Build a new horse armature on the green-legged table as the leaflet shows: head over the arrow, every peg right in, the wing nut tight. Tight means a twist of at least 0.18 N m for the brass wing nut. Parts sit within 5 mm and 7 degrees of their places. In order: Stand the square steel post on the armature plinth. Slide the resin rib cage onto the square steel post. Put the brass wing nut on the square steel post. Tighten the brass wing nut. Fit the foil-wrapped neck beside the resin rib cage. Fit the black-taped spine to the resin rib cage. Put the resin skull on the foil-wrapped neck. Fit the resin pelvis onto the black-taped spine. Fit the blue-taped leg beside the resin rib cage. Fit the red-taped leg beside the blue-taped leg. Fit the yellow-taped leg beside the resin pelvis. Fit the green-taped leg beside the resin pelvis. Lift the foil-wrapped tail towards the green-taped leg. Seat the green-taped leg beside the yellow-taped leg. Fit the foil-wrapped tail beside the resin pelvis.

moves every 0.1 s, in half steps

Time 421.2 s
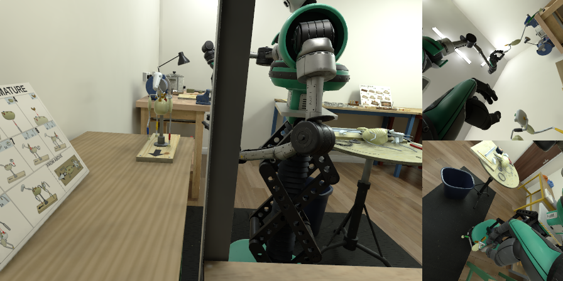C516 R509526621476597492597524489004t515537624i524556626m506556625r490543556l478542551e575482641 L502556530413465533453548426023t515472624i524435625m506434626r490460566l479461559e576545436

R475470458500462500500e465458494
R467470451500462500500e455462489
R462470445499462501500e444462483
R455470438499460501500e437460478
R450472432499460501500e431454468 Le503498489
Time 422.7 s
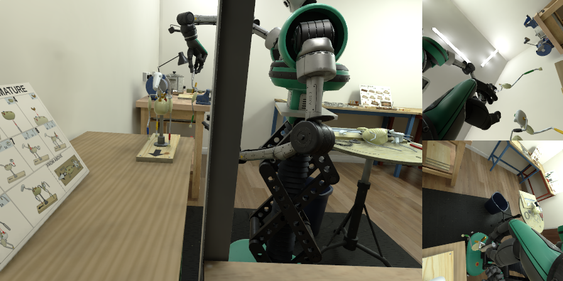C516 R480504567493596474562525574004t515537624i524556626m506556625r490543556l478542551e536445609 L502557530413465534453547426023t515472624i524435625m506434626r490460566l479461559e575545436

R489496410500474503500
R492498410500476503500
R496500415500478503500e479476428
R497498425499480501500e484470425
R498498438499482501500e488478436
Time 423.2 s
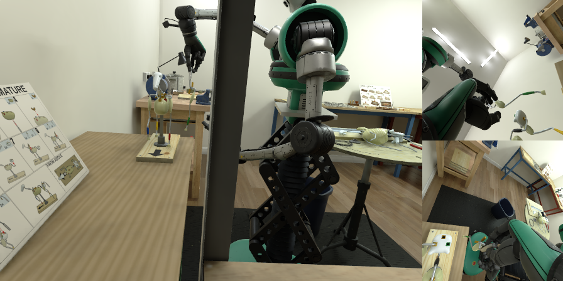C516 R479503544496596473545525586004t515537624i524556626m506556625r490543556l478542551e529442593 L502557530413465534453547426023t515472624i524435625m506434626r490460566l479461559e575545436

R497500452499486501500
R496500466499490501500
R497502479500494500500
R498502491
hold
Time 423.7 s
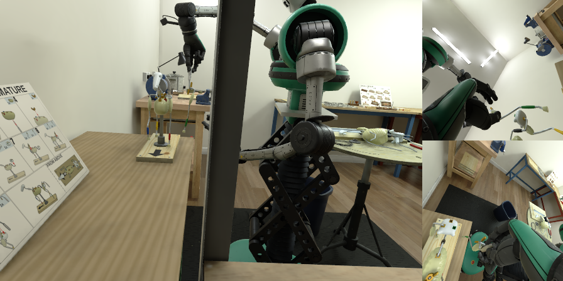C516 R479503535498596473538525589004t515537624i524556626m506556625r490543556l478542551e528442587 L502556530413465534453547426023t515472624i524435625m506434626r490460566l479461559e575545436

hold
hold
hold
hold
R496502504
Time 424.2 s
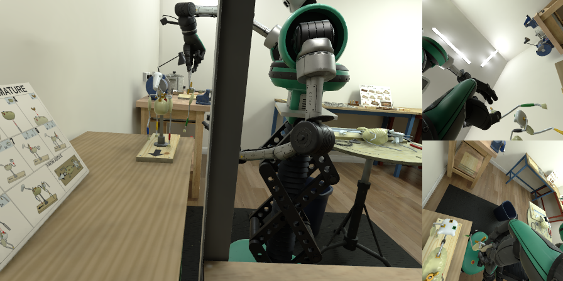C516 R479503535498596473538525589004t515537624i524556626m506556625r490543556l478542551e528441587 L502557530413465534453547426023t515472624i524435625m506434626r490460566l479461559e575545436

L500504503
hold
R498502504
hold
hold
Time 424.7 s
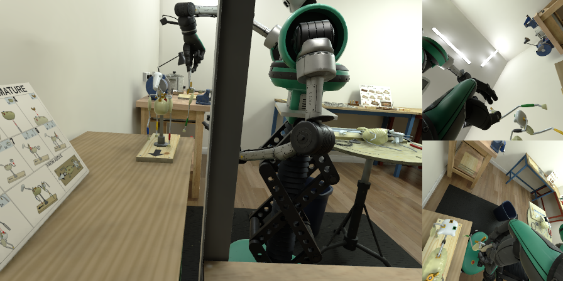C516 R479503535498596473538525589004t515537624i524556626m506556625r490543556l478542551e528442587 L502557530413465534452547426023t515472624i524435625m506434626r490460566l479461559e575545436

hold
L487498504500502500500
L474492507500506500500
L457486512500508500500
R497502503 L445482517503510500500
L442480519503510500500
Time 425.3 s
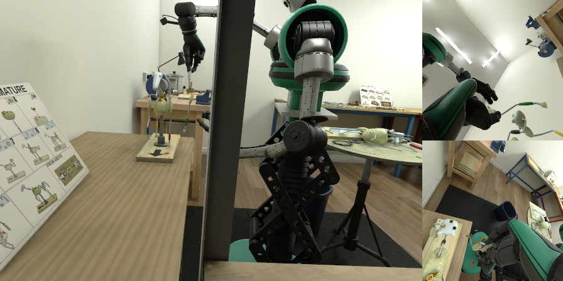C516 R479503535498596473538525589004t515537624i524556626m506556625r490543556l478542551e528442587 L495554532415464538449548429023t515472624i524435625m506434626r490460566l479461559e569545437

L445480520t500497500i500502500m500503500
L455484519499504499500i500501500m500502499
L462488518t500493498i500503499m500504498r500500498l500500499
L471492515t499500500i500501500m500501500r499500500l500501500
L477494513t500496499i500502500m500502500r500500499
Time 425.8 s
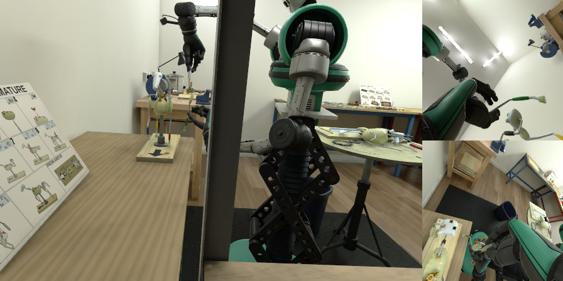C516 R479503535498596473538525589004t515537624i524556626m506556625r490543556l478542551e528442587 L485549536416464541446548431015t515467623i524437625m506438624r490460565l479461559e560545440

L484496509t501493498i499503499m500504499r500499498l500500498
L488498508t500501500i500501500m500501500r500500501l500500501
Lt500501500r500500501l500500501
Lt500498500i500502500m500501500r500500499l500500499
Lt500503501i500499500m500499500r500500501l500499500
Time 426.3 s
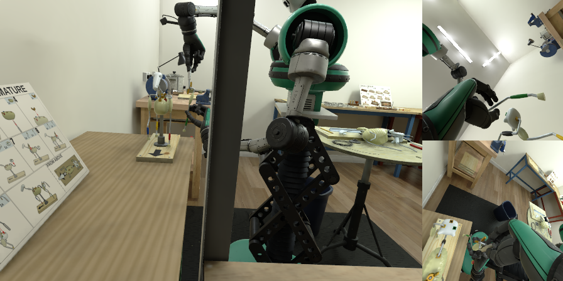C516 R479503535498596473538525589004t515537624i524556626m506556625r490543556l478542551e528442587 L482548538416465541446548431012t515466623i523438625m506439625r490460565l479461559e559545442

Lt500497500i500501500m500502500r500500499l500500499
L497502503t500504501i500499501m500498501r500500502l500500501
Lr500500501
Lt500498501i500503500m500504500
Li500505500m500505500
Li500505500
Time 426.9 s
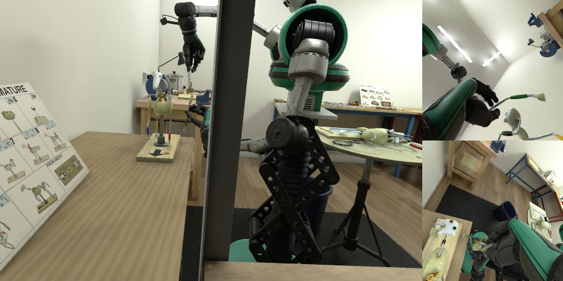C516 R479503535498596473538525589004t515537624i524556626m506556625r490543556l478542551e528442587 L482548538416465541446548431009t515465624i523441625m506442625r490460566l478461559e559545441

Lt500495500i500505500m500505500
Lt500495500i500505500m500505500
Lt500497500i500506500m500505500
Lt500497499i500502499m500501499
Lt500491497i499503498m500503498r500500498l501500499
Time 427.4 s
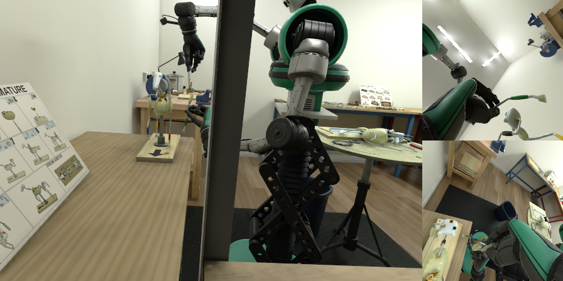C516 R479503535498596473538525589004t515537624i524556626m506556625r490543556l478542551e528442587 L482548538416465541446548431003t515464625i524446626m506446626r490460566l478461559e559545441

Lt501485494i499504497m500505496r500500497l501500497
Li499505498
Lt501486495i499506498m499507497r500500497
Lt501488496i498507498r500500497l501500498
Ll501499498
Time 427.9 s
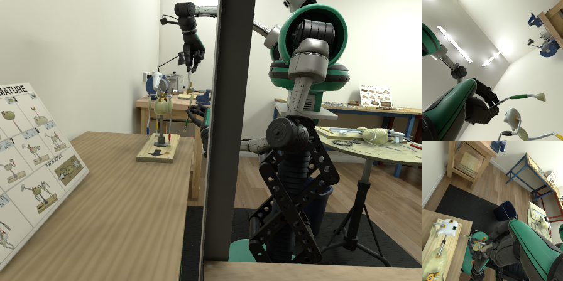C516 R479503535498596473538525589004t515537624i524556626m506556625r490543556l478542551e528442587 L482548538416465541446548431000t515460624i524446625m506446625r490460562l479461556e559545441

Lt502488496r500500497l500499498
Lr500500497l500500498
Lt502490497i499504498m500505498r500500498l500500498
Lt500497499i500501499m500502499r500500501l501500500
Lt500501500i500499500m500499500l500500501
Lt500501500i500499500
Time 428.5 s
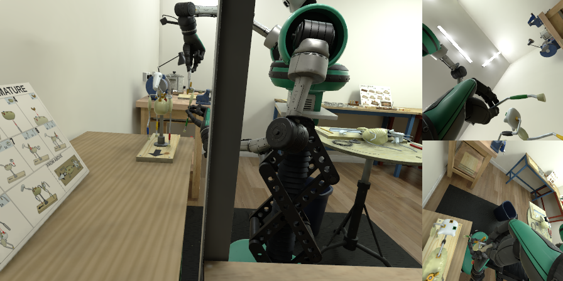C516 R479503535498596473538525589004t515537624i524556626m506556625r490543556l478542551e528442587 L482548538416464541446548431002t515462624i523445625m506445626r491460560l479460554e559545441

Lt500502500i500498500m500498500l500500501
Lt500502500i500498500m500497500
Lt500505500i500495500m500494500r500500501l501500501
Lt500504500i500495500m500495500r500500502l500500502
Lr500499504l500500503
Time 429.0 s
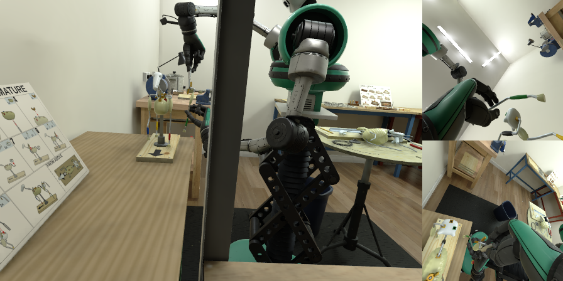C516 R479503535498596473538525589004t515537624i524556626m506556625r490543556l478542551e528442587 L482548538416465541446548431012t515467624i523441625m506440626r491460562l479460555e559545441

hold
Lr500500502
Lr499500502l500500502
hold
hold
Ll500501501
L499504501
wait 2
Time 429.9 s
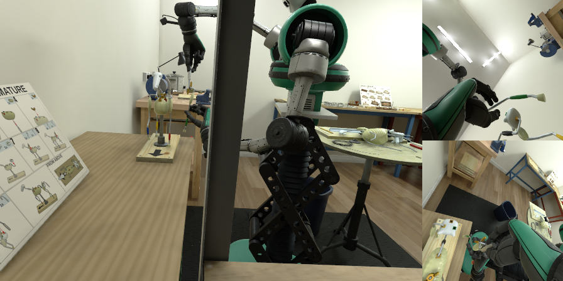C516 R479503535498596473538525589004t515537624i524556626m506556625r490543556l478542551e528442587 L482548537416465541446548431014t515468624i523439625m506439626r490460566l478461560e559545441

L500504503
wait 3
L499502501
L500502503
Rt502514495i497488495m500495498
L500502503
hold
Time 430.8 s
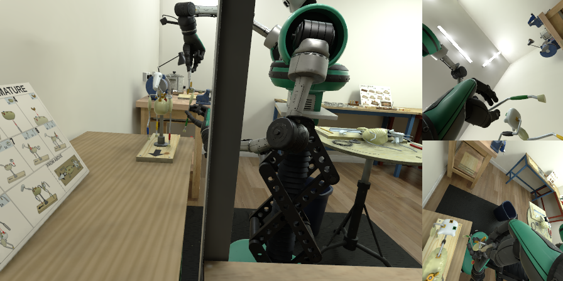C516 R479503535498596473538525589004t515537624i524556626m506556625r490543556l478542551e528442587 L483548537416465541446548431014t515468624i523439625m506439626r490460566l478461560e559545441

L499504501
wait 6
L497502503
hold
hold
hold
L498502504
hold
L496502504
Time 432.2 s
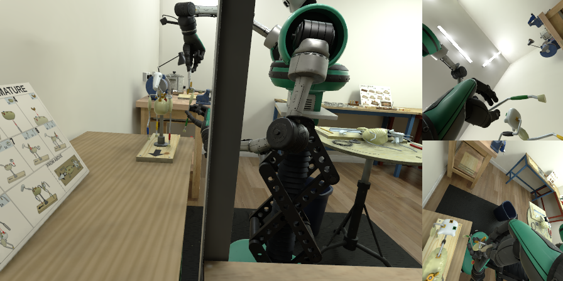C516 R479503535498596473538525589004t515537624i524556626m506556625r490543556l478542551e528442587 L483548538416465541446548431014t515468624i523439625m506439626r490460566l478461560e559545441

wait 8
L500504503
hold
hold
L499502501
hold
hold
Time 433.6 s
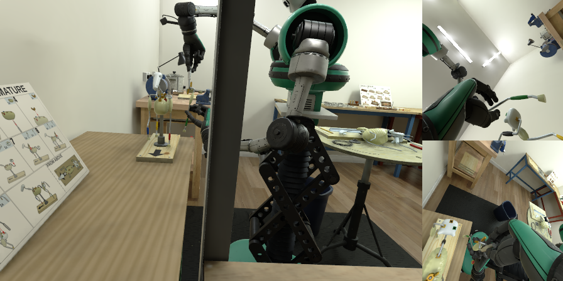C516 R479503535498596473538525589004t515537624i524556626m506556625r490543556l478542551e528442587 L483548537416465541446548431014t515468624i523439625m506439626r490460566l478461560e559545441

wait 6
Lt500495500i500505500m500506500
hold
Lt500495500m500506500
Lt500495500i500505500m500506500
Lt500495500i500505500m500506499
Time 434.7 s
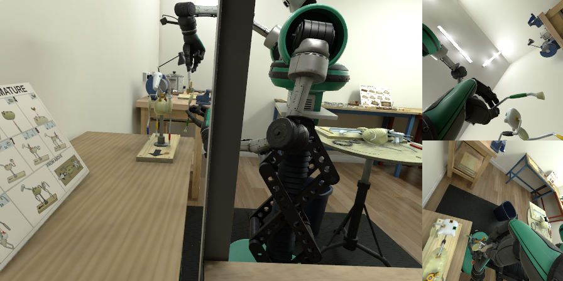C516 R479503535498596473538525589004t515537624i524556626m506556625r490543556l478542551e528442587 L483548537416465541446548431004t515463625i524444626m506445626r490460566l478461560e559545441

Lt500500499i500505500m500501499
Lt501494498i500501499m500503498
Lt501489496i499503498m499505497r500500498l501499498
Lt502484495i499504498m499507497r500500497
Li499506498l501499497
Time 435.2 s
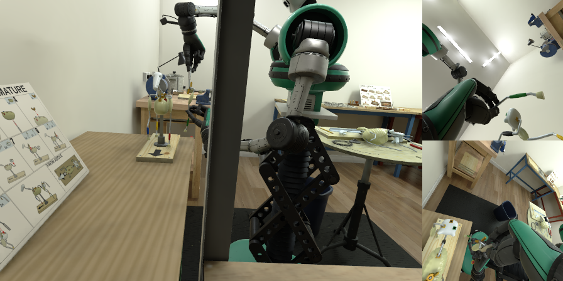C516 R479503535498596473538525589004t515537624i524556626m506556625r490543556l478542551e528442587 L483548537416465541446548431002t515462624i524445626m506446626r490460564l479460558e559545441

Lr500500497l501500497
Li498506497r500500497
Ll500500498
Lr500500497l500500498
hold
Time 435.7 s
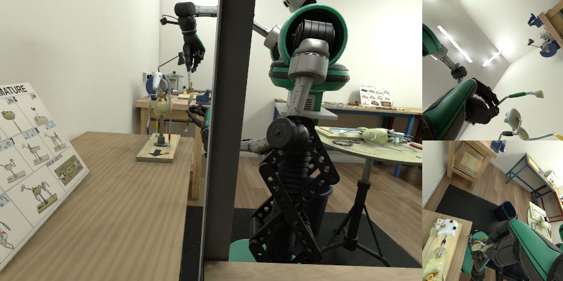C516 R479503535498596473538525589004t515537624i524556626m506556625r490543556l478542551e528442587 L483548537416465541446548431001t515462624i523445625m506446626r490460560l479460554e559545441

Lr500499497l500499498
R500504503
R501506504 Lt501487495r500499498l500499498
R501508504
R503510506 Lr500499498l500499498
R503514506
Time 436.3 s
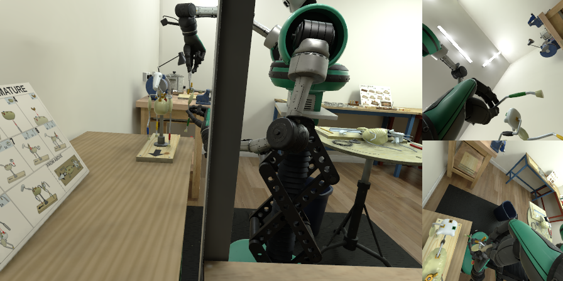C516 R480504536498596473538525589004t515537624i524556626m506556625r490543556l478542551e528442587 L483548537416465541446548431001t515461624i523445625m506446626r490459557l478459552e559545441

R501514507
R501512507
R500510506
hold
hold
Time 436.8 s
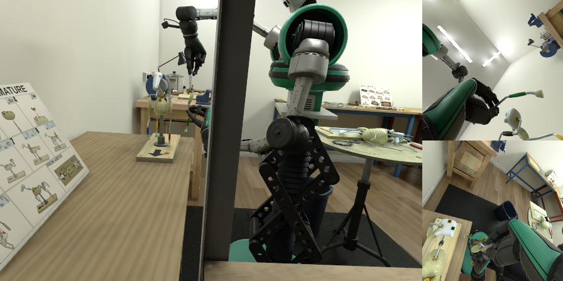C516 R480506536498596473538526589004t515537624i524556626m506556625r490543556l478542551e528442589 L483548537416465541446548431001t515461624i523445625m506446626r490458556l478458551e559545441

hold
R498506504
R498508504
R496514504
R494518505
R493522504
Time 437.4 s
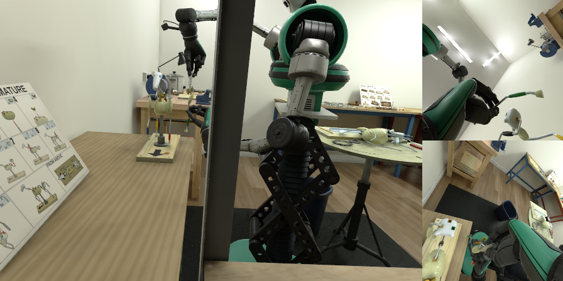C516 R480508537498596473538525589004t515537624i524556626m506556625r490543556l478542551e527443589 L483548537416465541446548431001t515461624i523445625m506446626r490458556l478458551e559545441

R491522505
R490520504t501514495i498489495m500494497
R488518505 Lt500487495r500499500
R487512506
R484506509
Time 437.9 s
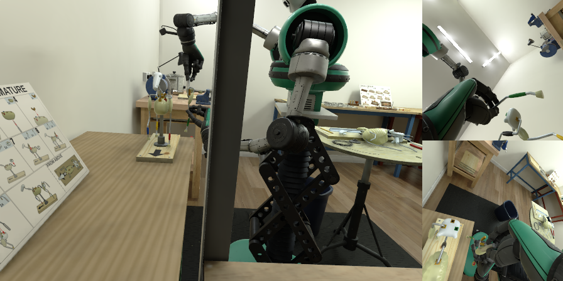C516 R478512537498596473538525589004t514536624i524556625m506556625r490543556l478542551e526446588 L483548537416465541446548431001t515462624i523445625m506446626r490457556l478458551e559545441

R480500510
R475494511
R472488514
R471482515
R472474517
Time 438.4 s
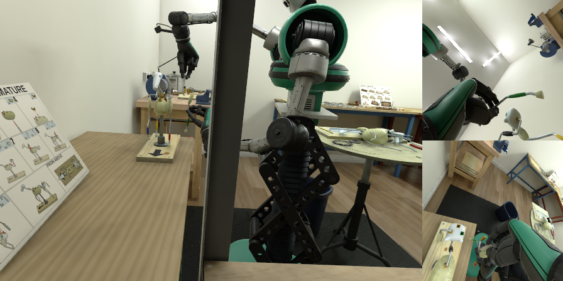C516 R472509540498596473538525589004t514536624i524556625m506556625r490543556l478542551e525446586 L483548537416465541446548431001t515462624i523445625m506446626r490457556l478458551e559545441

R475468520499500501500
R484472533494500503500
R491482553490502504500
R498496579484502506500i498490496e529486565
R503510599480504507500
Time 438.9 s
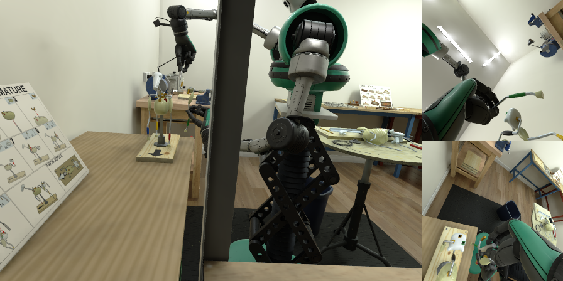C516 R469503549495594467538532587004t514536624i524555625m506556625r490543556l478542551e528445594 L483548537416465541446548431001t515462624i523445625m506446626r490457556l478458551e559545441

R508518611475504509500
R509522612475504509500
R508520605477504507500
R508520592480504507500
R503514570486502505500
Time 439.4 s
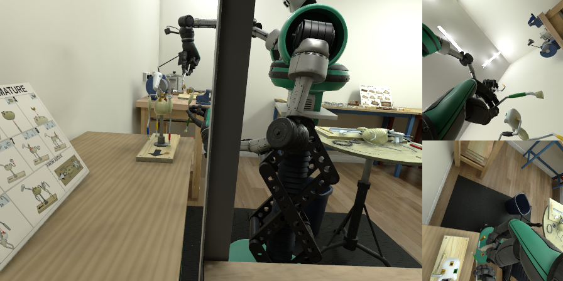C516 R471507575487585449537552577004t514536624i525555625m506556625r490543556l478542551e542450619 L483548538416465541446548431001t515462624i523445625m506446626r490457556l478458551e559545441

R502510547490500504500
R499506523496500501500
hold
hold
Rt502515495i497491497
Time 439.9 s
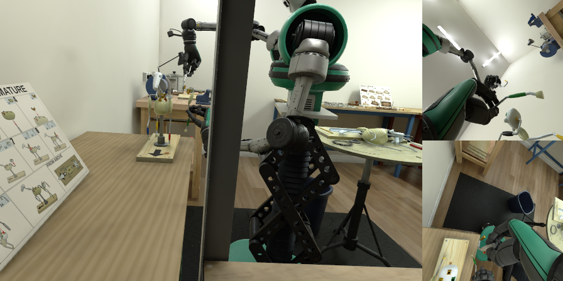C516 R471508581485583446536556575004t514536624i525555625m506556625r490543556l478542551e546452623 L483548537416465541446548431001t515462624i523445625m506446626r490457556l478458551e559545441

hold
L497502505500498500500
L494502505500494497500
L493500507499488493500
L491498511496480490500
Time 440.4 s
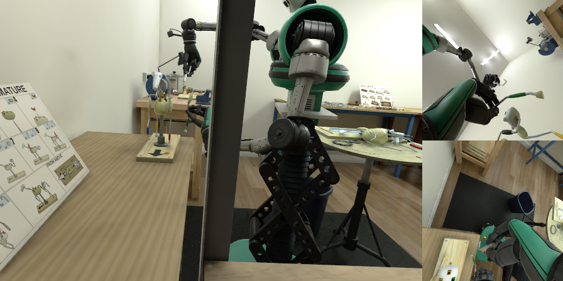C516 R471508581485583446536555575004t515537624i525556625m506556625r490543556l478542551e546452623 L482548538414466537450549429001t515462624i523445625m506446626r490457556l478458551e561546442

L486496515496474487500
L485496516497470484500
L483498517495468483500
L483498517495468483500
L481498517497470484500
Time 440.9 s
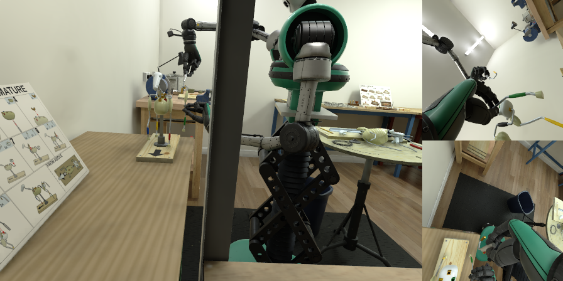C516 R471508581485583446536555575004t515537624i525556625m506556625r490543556l478542551e546452623 L478547540403479515476551417001t515462624i523445625m506446626r490457556l478458551e573549453

L478500517496476487500
L472500520496482490500
L466502522497490494500t500488496m500508496
Rt503515495i497490496 L463504522500494497500
L463506522
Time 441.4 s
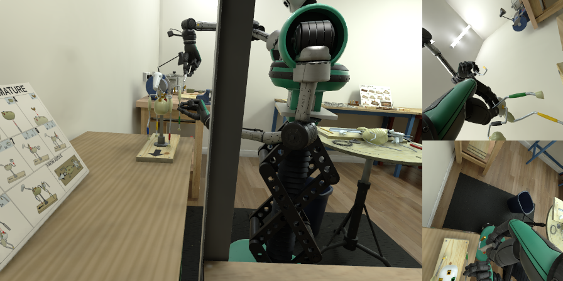C516 R471508581485583446536555575004t515537624i525556625m506556625r490543556l478542551e546452623 L471547544401486501492550414001t514462624i523446625m507446626r490457556l478458551e576549466

L471504518
L478502514
L487504509e489500485
hold
hold
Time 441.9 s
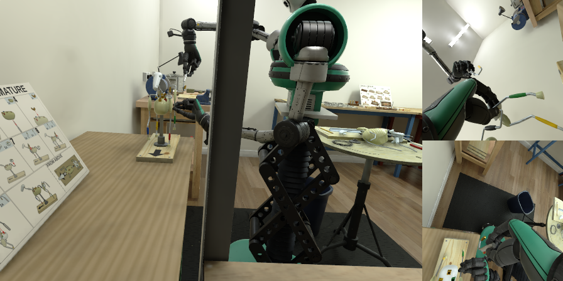C516 R471508581485583446536555575004t515537624i525556625m506556625r490543556l478542551e546452623 L466547547401487501492551414001t514462624i523446625m507447626r490457556l478458551e571548468

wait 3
L499504501
L499506501499502499500
L499510501500502497500
L496512501
L497512503
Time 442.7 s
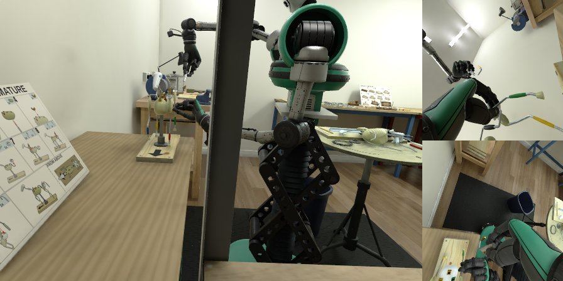C516 R471508581485583446536555575004t515537624i525556625m506556625r490543556l478542551e546452623 L467549547401488502492551414001t514462624i523446625m507447625r490457556l478458551e570549468

L497514503
L499514501
L499514501
Lt501487496i500505499
hold
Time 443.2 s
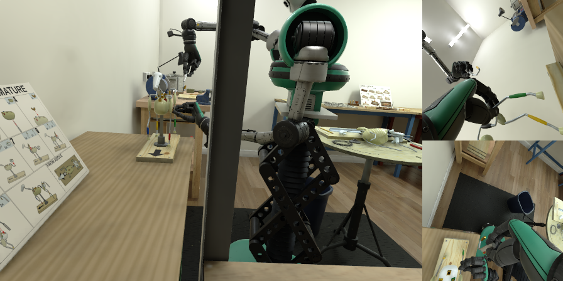C516 R471508581485583446536555575004t515537624i525556625m506556625r490543556l478542551e546452623 L467551547401488502492551414001t514462624i523446625m507447625r490457556l478458551e570549468

L497504503
hold
hold
hold
L498506504
L498510504500502500500
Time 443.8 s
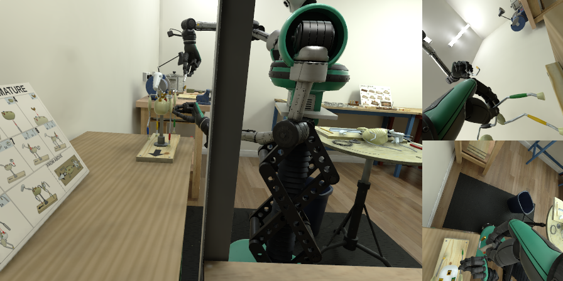C516 R471508581485583446536555575004t515537624i525556625m506556625r490543556l478542551e546452623 L466551547401488502492551414001t515462624i524446625m507447626r490457556l478458551e570549468

L498512504501502499500
L499514501
L499514501
L497514503499502499500
L497512503
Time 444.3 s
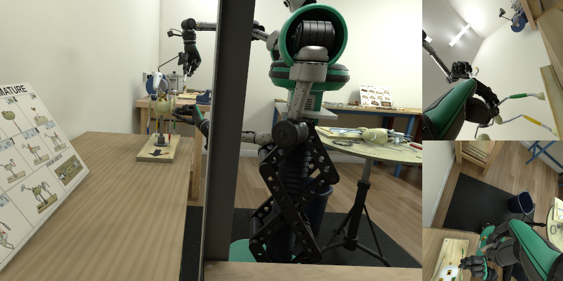C516 R471508581485583446536555575004t515537624i525556625m506556625r490543556l478542551e546452623 L467554547401489503491551415001t515462624i524446625m507447626r490457556l478458551e569549467

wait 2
Lt501488496m499506497
Lt500495499i499502499m500502499
Lt500501500i500499500m500499500
Lt500501500m500499500
Lt500502500i500498500m500498500
Lt500502500i500498500m500498500
Lt500504500i500495500m500495500
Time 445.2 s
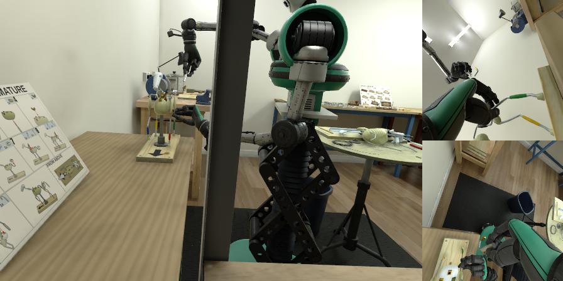C516 R471508581485583446536555575004t515537624i525556625m506556625r490543556l478542551e546452623 L467555547401489504491551415006t515464625i524443626m507444626r490457556l478458551e569549467

Lt500508500i500492500m500491500r500502504l500501501
Lt500506500r500501504l501502505
Lr500502507l500502504
Ll501501506
Lr500501505
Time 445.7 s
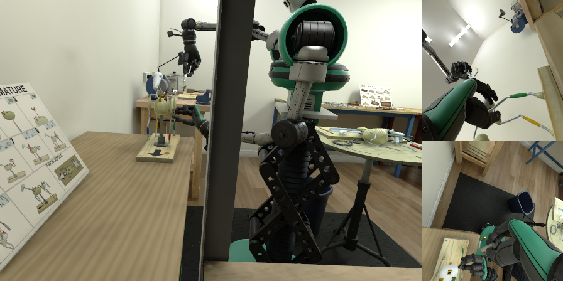C516 R471508581485583446536555575004t515537624i525556625m506556625r490543556l478542551e546452623 L467555547401489504491551415021t514471625i524435626m507435626r490460563l478460555e569549467

Lr500500502l501501504
Lr500500502l500500502
hold
Ri497489495
hold
hold
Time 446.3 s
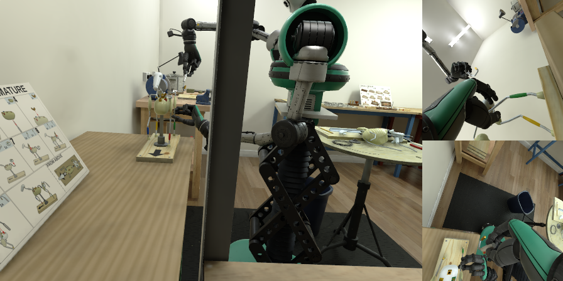C516 R471508581485583446536555575004t515536624i525555625m506556625r490543556l478542551e546452623 L467555547401489504491551415022t515471625i524435626m507435626r490460566l478461559e569549467

hold
L500504503
L503504503
L511506503
L524506503
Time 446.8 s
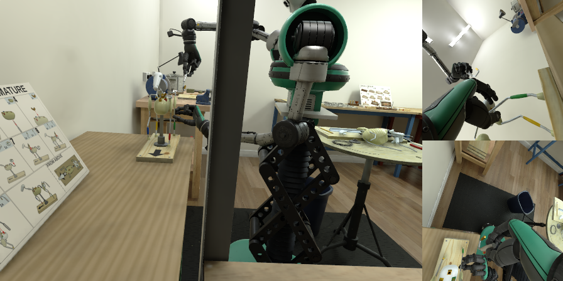C516 R471508581485583446536555575004t515536624i525555625m506556625r490543556l478542551e546452623 L468555547401489504491551415022t515471625i524435626m507435626r490460566l478461559e569549467

L534508502
L541508501
L538508501
L528508502e525500477
L514504504e511500479
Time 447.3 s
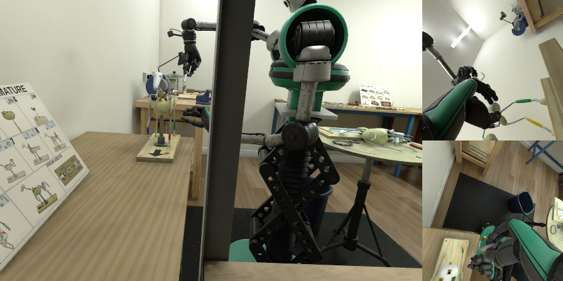C516 R471508581485583446536555575004t515536624i525555625m506556625r490543556l478542551e546452623 L477556546401489504491551415022t515471625i524435626m507435626r490460566l478461559e577549465

L503504503
hold
hold
hold
Le500502482
Le483502467
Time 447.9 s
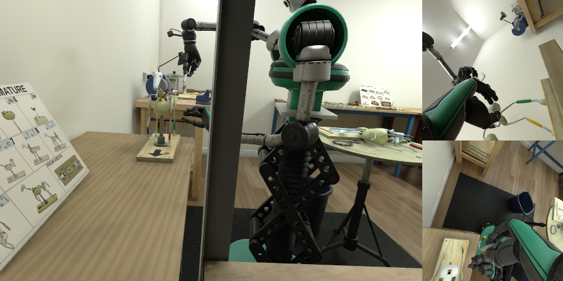C516 R471508581485583446536555575004t515536624i525555625m506556625r490543556l478542551e546452623 L478556546401489504491551415022t515471625i524435626m507435626r490460566l478461559e576549464

Le467502454
L499502501e456498448
L500502503500500500500e452496449
L498502504e446492452
Le443488454
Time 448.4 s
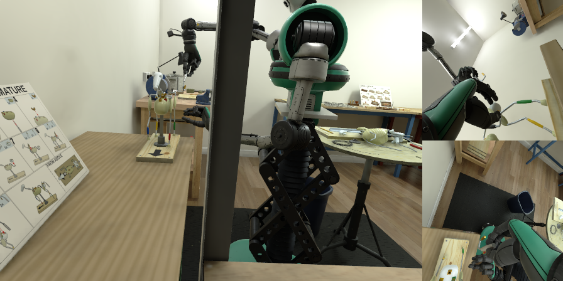C516 R471508580485583446536555575004t515536624i525555625m506556625r490543556l478542551e546452623 L478556546401489504491551415022t515471625i524435626m507435626r490460566l478461559e564548455

L497502503500500500500e439484456
Le434480460
Le433476464
Le431472471
Le431468476
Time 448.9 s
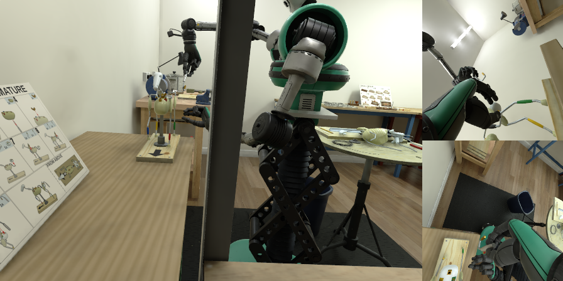C516 R471508581485583446536555575004t515536624i525555625m506556625r490543556l478542551e546452623 L478556546401489504491551415022t515471625i524435626m507435626r490460566l478461559e547543449

L498504504e429464480
L498502504501500499500e428460489
Le431458495
Le433454501
Le442458504
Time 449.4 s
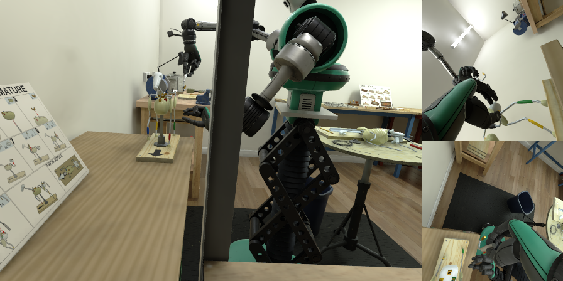C516 R471508581485583446536555575004t515536624i525555625m506556625r490543556l478542551e546452623 L478556546401489504491552415022t515471625i524435626m507435626r490460566l478461559e529533449

hold
L498504504
hold
hold
hold
